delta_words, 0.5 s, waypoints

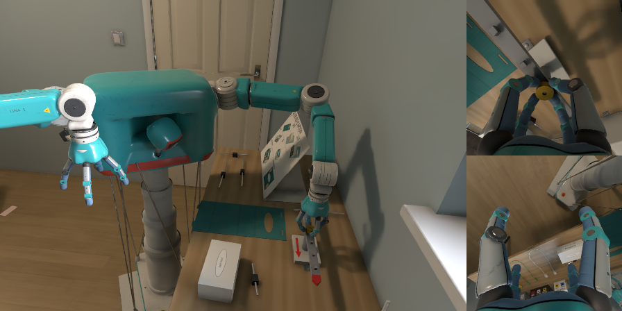R -327 448 634, 0 100 1, 98 0 20, 126, tips 0 -73 123, 72 0 123, 0 72 123, -72 0 123. L 284 674 747, -1 100 1, 100 1 6, 26, tips 0 19 124, 19 0 124, 0 -20 123, -20 0 123. Base. Camera 780, 2 49 87, 100 -5 0

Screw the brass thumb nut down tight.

R right 0 tipaway 0 L right 0 cw 49 tipleft 1 close 18t500489495i484500493m500514494r514500494 B500500500
